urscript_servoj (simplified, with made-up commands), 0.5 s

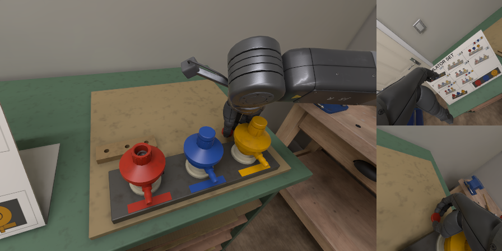R joints 140 55 -107 128 -100 104 -67, 453 -269 47, -1 0 -100, 68 -73 0, 19, tips 15 30 123, 24 65 125, 6 64 125, -10 40 63, -21 40 56. L joints 36 122 31 93 122 -99 19, 330 401 333, 0 0 -100, -100 0 0, 96, tips 15 12 123, 21 -106 124, 4 -106 125, -13 -107 122, -28 -104 102. Torso joints 129. Base. Head -22 30. Camera 204 -33 345, 66 -32 -68, -36 -93 9
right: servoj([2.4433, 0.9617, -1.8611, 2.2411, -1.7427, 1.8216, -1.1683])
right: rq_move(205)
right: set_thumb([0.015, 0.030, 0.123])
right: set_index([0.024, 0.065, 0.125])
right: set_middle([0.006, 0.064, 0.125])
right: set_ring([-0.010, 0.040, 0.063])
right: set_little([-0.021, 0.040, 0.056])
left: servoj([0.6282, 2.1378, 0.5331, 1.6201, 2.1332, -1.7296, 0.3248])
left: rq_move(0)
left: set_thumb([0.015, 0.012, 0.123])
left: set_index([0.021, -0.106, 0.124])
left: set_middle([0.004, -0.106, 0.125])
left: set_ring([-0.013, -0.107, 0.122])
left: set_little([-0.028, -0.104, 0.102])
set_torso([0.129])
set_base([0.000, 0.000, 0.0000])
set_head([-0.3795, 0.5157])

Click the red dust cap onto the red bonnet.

right: servoj([2.6075, 0.8711, -1.7315, 2.1026, -1.5410, 1.9129, -1.3280])
right: rq_move(240)
right: set_thumb([0.015, 0.034, 0.123])
right: set_index([0.023, 0.061, 0.125])
right: set_middle([0.006, 0.060, 0.124])
right: set_ring([-0.011, 0.041, 0.059])
right: set_little([-0.021, 0.041, 0.053])
set_base([0.000, 0.000, 0.0002])
set_head([-0.3769, 0.5158])
